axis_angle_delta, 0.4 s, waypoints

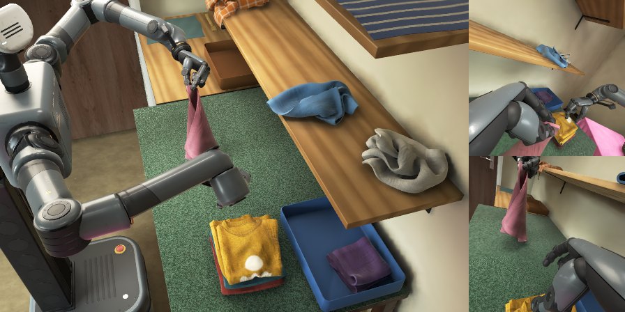R 531 -322 194, -15 24 -96, 63 77 9, 37, tips 17 10 124, 27 82 125, 6 43 75, -13 40 66. L 517 3 336, -38 -82 -42, -91 42 0, 0, tips 14 -37 124, 24 -51 125, 6 -45 64, -14 -43 56. Base. Camera 345 -1092 1070, 19 71 -68, 96 -28 -2

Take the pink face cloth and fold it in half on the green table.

right position: -0.9 0.6 -0.5; rotation: -0.45 -0.83 0.33 2.2; gripper: 2.9; thumb: 0.0 0.6 0.0; index: 0.0 -0.5 0.0; middle: 0.0 0.0 0.0; ring: 0.0 0.0 0.0
left position: 0.0 -0.4 -0.8; thumb: 0.5 -1.5 -0.5; index: -0.1 1.5 -0.6; middle: 0.0 0.0 0.0; ring: 0.0 0.0 0.0
base: 0.0 0.0 0.0
